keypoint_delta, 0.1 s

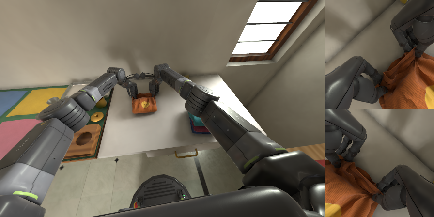R -70 533 569, -7 96 -29, -38 24 89, 0, tips 16 38 125, 22 52 126, 4 49 126, -13 47 122, -27 49 110. L -185 532 549, 14 96 -25, -12 -24 -96, 1, tips 17 -35 125, 22 -51 126, 9 -52 126, -13 -47 122, -28 -48 109. Base. Head -8 48. Camera 1382, 0 77 64, 100 -1 0

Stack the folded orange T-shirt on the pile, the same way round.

R500498499t505544473i496474487m501486492r500501500l500500500 L500498499501502505499500496t505456474i496526486m496513493r500500500l500499500 B500500500
